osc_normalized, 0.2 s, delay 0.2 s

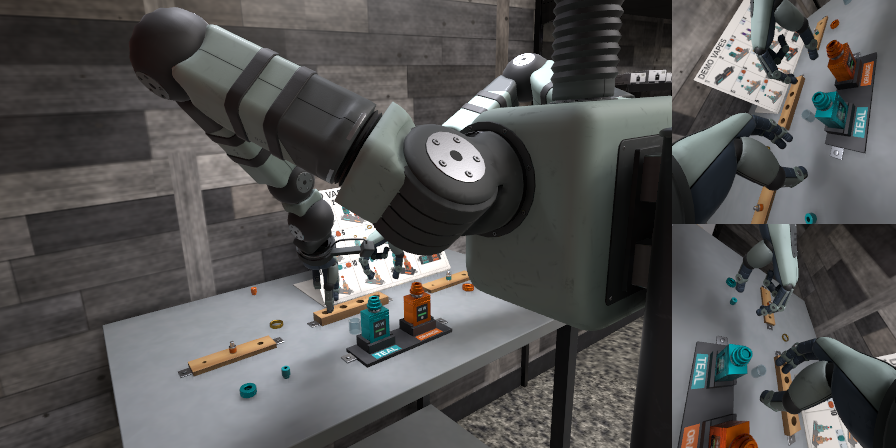R 427 19 142, 0 1 -100, 68 73 1, 36, tips 13 15 105, 20 63 105, 5 63 106, -8 34 55. L 404 156 129, -1 0 -100, -84 54 1, 36, tips 12 -15 104, 20 -64 106, 5 -64 105, -8 -34 55. Base. Camera -240 497 451, 85 -48 -24, -50 -86 -7

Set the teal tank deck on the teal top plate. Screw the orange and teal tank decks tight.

[0.034, -0.063, 0.000, -0.012, 0.009, 0.311, 0.11, 0.000, 0.000, 0.000, 0.000, 0.000, 0.000, 0.000, 0.000, 0.000, 0.000, 0.000, 0.000, -0.012, -0.144, 0.021, 0.006, 0.008, 0.294, 0.12, 0.000, 0.000, 0.000, 0.000, 0.000, 0.000, 0.000, 0.000, 0.000, 0.000, 0.000, 0.000, 0.000, 0.000, 0.000]
